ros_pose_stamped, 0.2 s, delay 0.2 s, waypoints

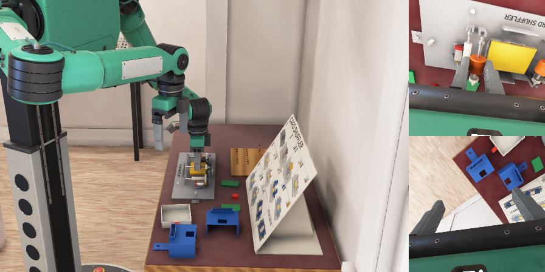R 489 -108 352, 0 0 -100, 0 100 0, 110. L 373 249 79, 0 0 -100, -44 90 0, 24. Base. Camera 1129 -1153 902, -42 81 -41, 89 46 0
right_pose: {position: {x: 0.4893, y: -0.1079, z: 0.3519}, orientation: {x: 0.000, y: -1.000, z: 0.000, w: 0.001}}
right_gripper: {position: 0.1100}
left_pose: {position: {x: 0.3734, y: 0.2488, z: 0.0789}, orientation: {x: -0.224, y: 0.974, z: -0.002, w: 0.001}}
left_gripper: {position: 0.0243}
base: {forward: 0.0000, left: 0.0000, turn_left: 0.000}

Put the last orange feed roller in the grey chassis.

right_pose: {position: {x: 0.4894, y: -0.1080, z: 0.3517}, orientation: {x: 0.000, y: -1.000, z: 0.000, w: 0.001}}
left_pose: {position: {x: 0.3734, y: 0.2488, z: 0.0689}, orientation: {x: -0.229, y: 0.974, z: -0.007, w: 0.001}}
left_gripper: {position: 0.0003}
base: {forward: 0.0001, left: -0.0004, turn_left: 0.000}
